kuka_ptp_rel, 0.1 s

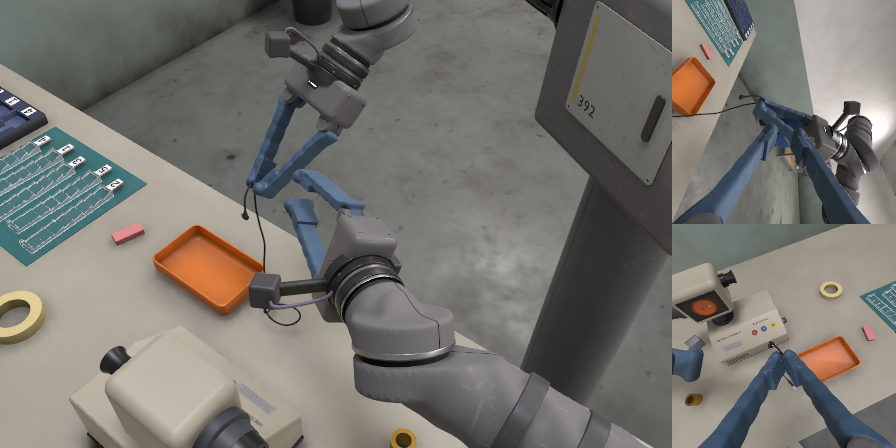R joints 126 38 -120 130 -140 67 71, 543 -95 239, 68 20 -71, 27 -96 0, 0. L joints 74 49 -74 106 -45 44 -11, 516 -1 294, 2 -99 -16, -39 -15 91, 20. Camera 662 504 781, -24 -66 -71, -94 35 -1

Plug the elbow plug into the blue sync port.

R: PTP_REL {A1 1.92, A2 0.65, A3 0.70, A4 1.09, A5 1.50, A6 2.00, A7 -0.09}
L: PTP_REL {A1 0.22, A2 -0.54, A3 -0.70, A4 -0.12, A5 1.39, A6 -2.12, A7 4.21}
